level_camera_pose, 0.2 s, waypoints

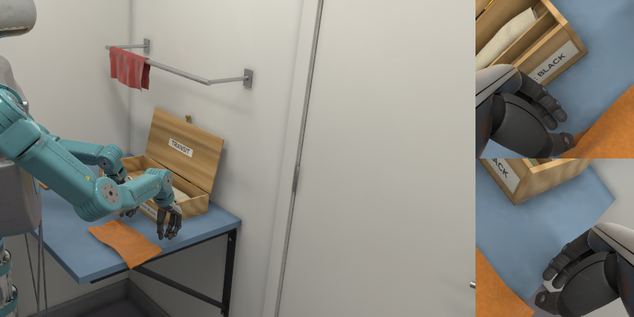R -161 833 1431, -15 97 -19, 59 24 77, 15, tips 15 32 124, 21 61 125, 4 62 125. L -312 834 1558, -16 97 -17, -67 -24 -70, 15, tips 15 -32 124, 21 -62 125, 4 -62 125. Base. Camera 1675, 3 36 93, 100 -9 0
R460708608485597481559524577015t500500500i500500500m500500500 L422708640484597483433476430015t500500500i500500500m500500500 B500500500

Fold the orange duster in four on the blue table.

Rt500499500 L422708640484597482433476430016t500501500 B500500490
